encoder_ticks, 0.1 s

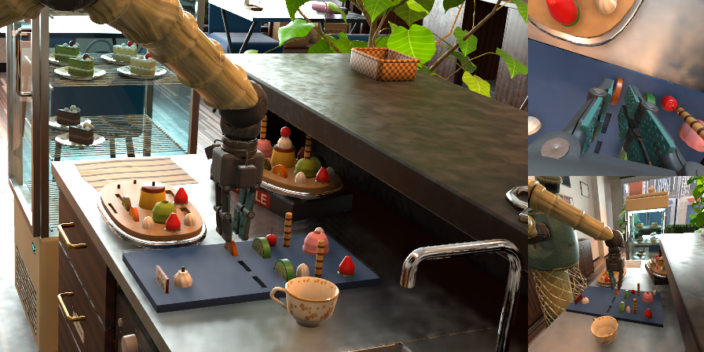R joints 123 37 39 104 -68 -57 -54, 741 -226 62, 0 0 -100, 98 22 0, 19. Torso joints 581. Base. Camera 467 -1686 657, 21 93 -31, 98 -19 8
3450,2464,2490,3234,1276,1396,1436,19,581,0,0,2048

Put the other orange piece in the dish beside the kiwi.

3449,2464,2488,3234,1275,1398,1437,19,581,0,0,2048
